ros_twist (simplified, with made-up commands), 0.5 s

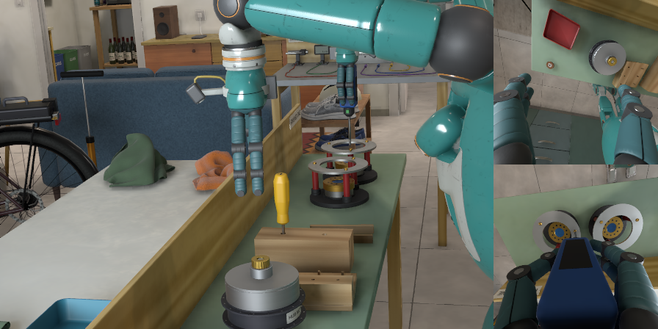R 295 -586 238, 0 1 -100, 23 97 1, 35, tips 0 -26 144, 12 26 146, -12 26 146. L 477 401 330, -1 0 -100, 0 -100 0, 126, tips 0 75 145, 12 -74 147, -12 -74 147. Base. Camera 385 1495 637, 9 -96 -26, -100 -7 -7

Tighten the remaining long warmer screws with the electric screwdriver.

right_twist: {linear: {x: 0.000, y: -0.001, z: -0.032}, angular: {x: 0.00, y: 0.00, z: 0.00}}
right_gripper: {position: 0.020}
right_thumb: {thumb_x: 0.000, thumb_y: 0.000, thumb_z: 0.000}
right_index: {index_x: 0.000, index_y: 0.000, index_z: 0.000}
right_middle: {middle_x: 0.000, middle_y: 0.000, middle_z: 0.000}
left_twist: {linear: {x: 0.000, y: 0.000, z: 0.000}, angular: {x: 0.00, y: 0.00, z: 0.00}}
left_gripper: {position: 0.126}
left_thumb: {thumb_x: 0.000, thumb_y: 0.000, thumb_z: 0.000}
left_index: {index_x: 0.000, index_y: 0.000, index_z: 0.000}
left_middle: {middle_x: 0.000, middle_y: 0.000, middle_z: 0.000}
cmd_vel: {linear: {x: 0.000, y: 0.000}, angular: {z: 0.000}}
